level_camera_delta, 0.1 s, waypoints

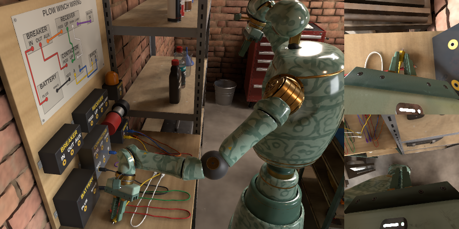R 310 376 1200, -34 94 2, 6 0 100, 6. L -196 776 644, -22 85 -48, -91 0 42, 14. Base. Camera 794, 0 50 87, 100 0 0

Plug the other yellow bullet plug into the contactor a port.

R500500501499501499502 L500494502500500500487 B500500500
